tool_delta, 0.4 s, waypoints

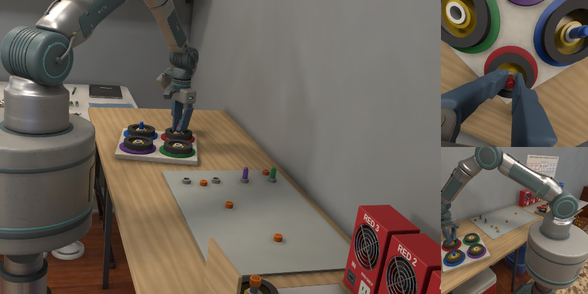R -80 619 1890, 0 100 0, -64 0 77, 14. Base. Camera 676, 4 33 94, 99 -11 0

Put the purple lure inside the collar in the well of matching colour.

R500502488500500500510
